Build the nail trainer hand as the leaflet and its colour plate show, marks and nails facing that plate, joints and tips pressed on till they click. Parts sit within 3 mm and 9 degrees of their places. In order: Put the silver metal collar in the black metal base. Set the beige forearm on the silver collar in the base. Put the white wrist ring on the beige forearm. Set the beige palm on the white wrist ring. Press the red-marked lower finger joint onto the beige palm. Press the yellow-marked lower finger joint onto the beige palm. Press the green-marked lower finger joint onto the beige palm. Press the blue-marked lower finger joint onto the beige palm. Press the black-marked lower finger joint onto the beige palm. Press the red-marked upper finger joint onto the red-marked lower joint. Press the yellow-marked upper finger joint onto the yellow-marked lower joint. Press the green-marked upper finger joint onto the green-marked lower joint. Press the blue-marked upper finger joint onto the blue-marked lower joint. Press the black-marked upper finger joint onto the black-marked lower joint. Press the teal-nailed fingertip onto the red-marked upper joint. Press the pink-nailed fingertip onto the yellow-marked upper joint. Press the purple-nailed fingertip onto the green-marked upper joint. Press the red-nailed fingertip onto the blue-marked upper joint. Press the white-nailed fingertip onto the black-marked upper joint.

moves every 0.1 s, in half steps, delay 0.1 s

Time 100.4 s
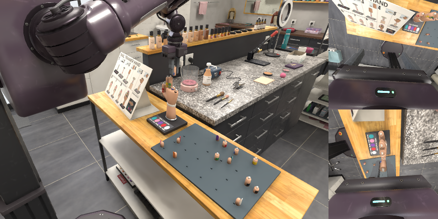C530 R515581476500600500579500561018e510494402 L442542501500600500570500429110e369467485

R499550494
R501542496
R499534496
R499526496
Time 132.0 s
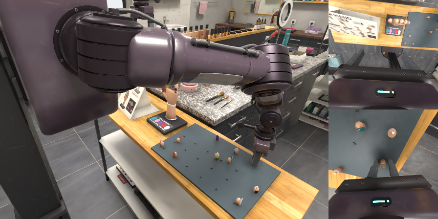C530 R595644400500600500542500591029e553533352 L480542481500600500563500422110e404467472

hold
hold
hold
hold
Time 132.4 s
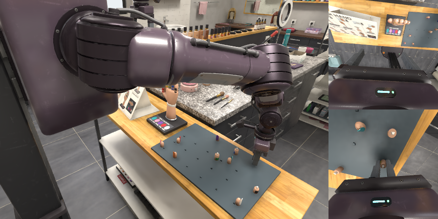C530 R595644400500600500542500591016e553533352 L480542481500600500563500422110e404467472

hold
R498480498
R496450499
R491418504500502500500
R479398517500506500500
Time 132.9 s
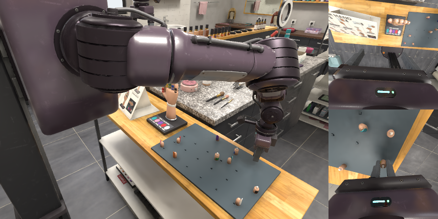C530 R594634400500600500543500590016e555526348 L480542481500600500563500422110e404467472

R463396536500510500500
R448408554498516502500e497454523
R438420566498520502500
R433424571500520500500
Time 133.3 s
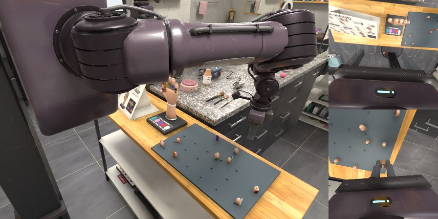C530 R584614411500600500553500585016e555515349 L480542481500600500563500422110e405467472

R433426569500520500500
R435426569500520500500e479464555
R435426569500520500500e469444566
R433424569500520502500e463446567
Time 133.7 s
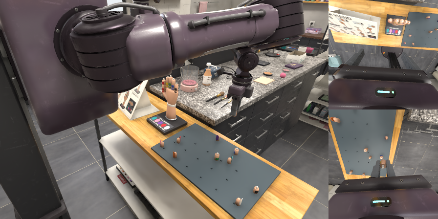C530 R570598427501600500565499576016e551506358 L480542481500600500563500422110e404467472

R433426569500520502500e457450566
R435426569500522500500e449450568
R436426566500520500500e443456569
R438428564500520500500e438462564
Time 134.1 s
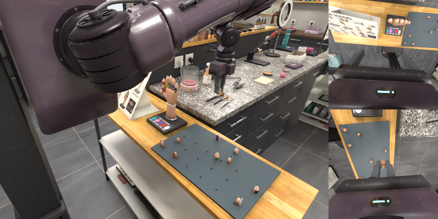C530 R556581443500600500577500564016e540494371 L480542481500600500563500422110e404467472

R443436559500518500500e437468558
R451444549500514500500e439474552
R465458536500512500500e449486541
R474472524502508500500e465496530
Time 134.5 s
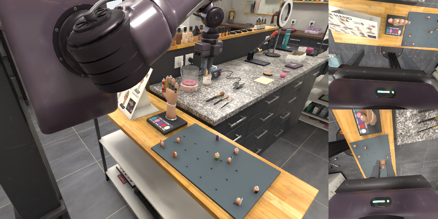C530 R545569455500600499584500555016e528488382 L479542482500600500563500422110e405467472

R486482513502504500500e475498519
R494492501500502502500
hold
hold
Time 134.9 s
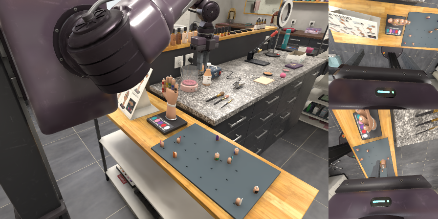C530 R543567457500600500585500553016e525487383 L480542481500600500563500422110e405467472

hold
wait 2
R501500494
hold
hold
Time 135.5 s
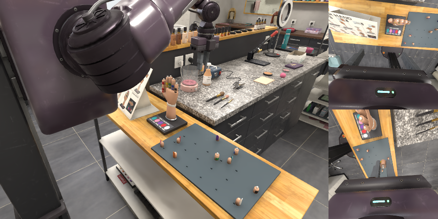C530 R544567457500600500585500553016e526487383 L479542482500600500563500422110e405467472

hold
hold
B499503501
B497512506
B493525512
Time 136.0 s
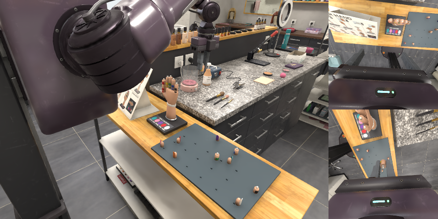C530 R543567458500600500585500553016e524487385 L479542482500600500563500423110e402467473

B490536517
B488543520
B487545522
B488542520
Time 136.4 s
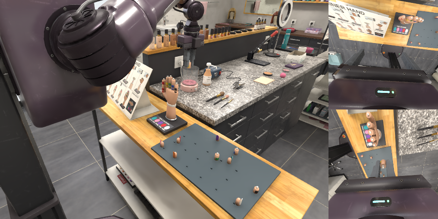C530 R523567474500600500582500558016e507487401 L458542494500600500567500426110e380467482

B491534516
B494521510
B498508504
hold
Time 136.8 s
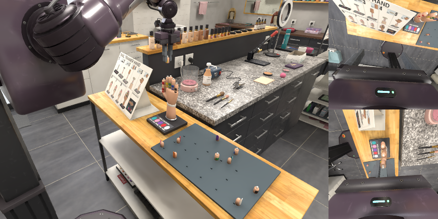C530 R506567486500600499579500561016e498487409 L440543503501600500571499429110e369467486

hold
hold
hold
hold
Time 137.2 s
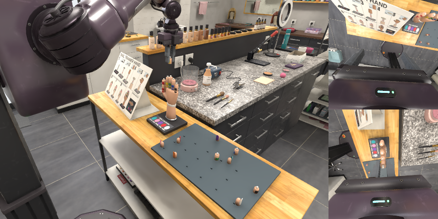C530 R510568484499600500579501561016e498487409 L443542502499600500570500429110e368467486

hold
hold
hold
hold
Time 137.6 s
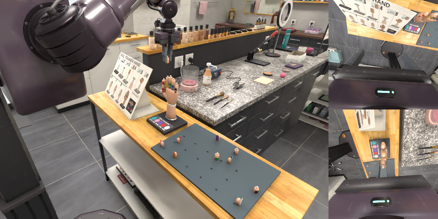C530 R507567485500600500579500561016e497487409 L441542503500600500571500429110e368467486

R499514494
R495528495
R495530497
R499522496
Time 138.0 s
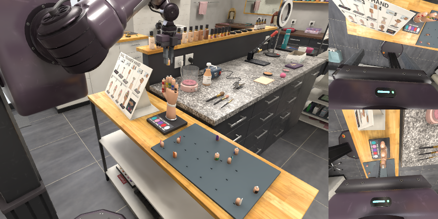C530 R508571485500600500579500561016e499489410 L442542503500600500571500429110e368467486

hold
R501502494
hold
hold
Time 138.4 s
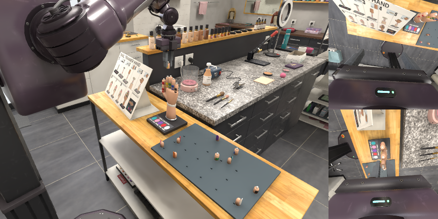C530 R508574485500600500579500561016e499490410 L442542503500600500571500429110e368467486

hold
hold
R497500496
R498498498
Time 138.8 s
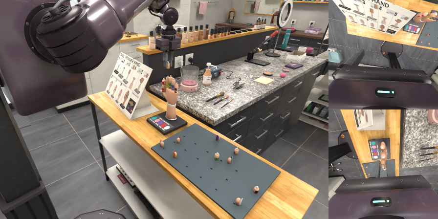C530 R508574485500600500579500561016e499490410 L442542503500600500571500429110e368467486

hold
L499498496
R499500494
hold
R501508494
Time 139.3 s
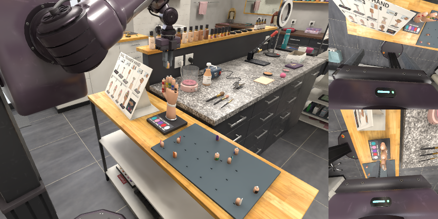C530 R508574485500600500579500561016e499490410 L442542503500600500571500429110e368467486

R502522491
R502530491502502500500
R503530493
R501526494
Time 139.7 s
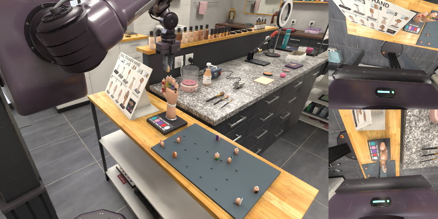C530 R508580484500600500580500560016e501493410 L442542503500600500571500429110e368467486

R499518494
R499510494
hold
hold
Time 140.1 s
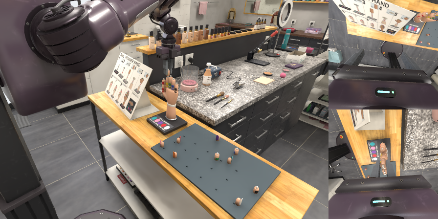C530 R508582484500600501580500560016e502495410 L442542503500600500571500429110e368467486

R499498496
hold
R499500496
R499502496
R500504498
R502508498
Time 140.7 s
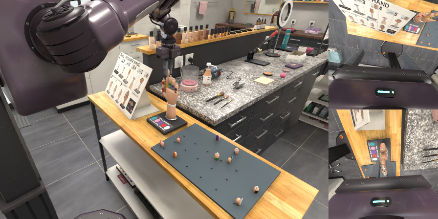C530 R508583485500600501580500560016e502495410 L442542503500600500571500429110e368467486

R499508496
R499506494
hold
hold
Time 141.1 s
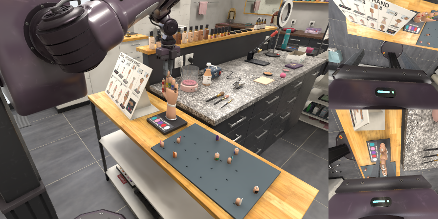C530 R508584485500600501580499560016e502496410 L442542503500600500571500429110e368467486

R501508494
R501514494
R499518494
R501520494
R501518494
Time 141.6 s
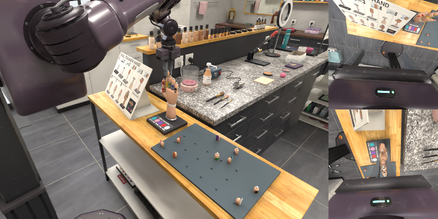C530 R508585485500600501580499560016e502496410 L441542502500600500571500429110e368467486

R501514494498500500500
hold
hold
R499504494498500500513
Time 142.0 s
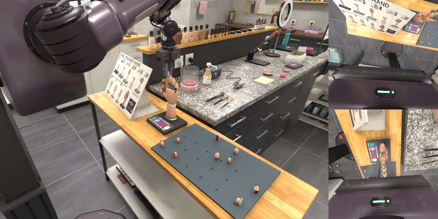C530 R508585485500600501580499560016e502497411 L442542503500600500571500429110e368467486

R501500494
R501498494
hold
hold
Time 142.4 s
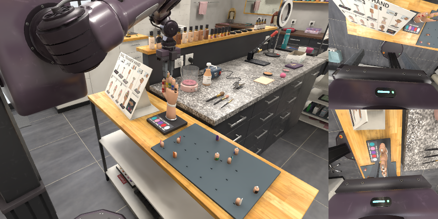C530 R508585485500600500580500560029e502497411 L442543503500600500571500429110e368467486

R499492494
R505468485502494500500
R514446470502488500500
R538458437500474500500e533456450
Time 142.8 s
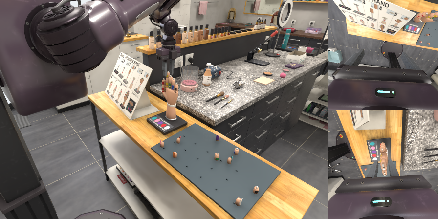C530 R509581483500600501578499563029e504492407 L442542503500600500571500429110e368467486

R558486406500460500500e552462426
R567514392500456500500e559478418
R563534393498456500500e553496423
R559552402498458500500e555522429
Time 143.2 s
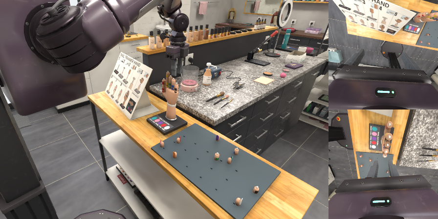C530 R521580463500600500557499582029e516486389 L442542502500600500570500429110e368467486

R556564407500458500500e557544431
R555568409500460500500e553554430
R555566409500460500500e545558431
R554566407500460500500e536554429
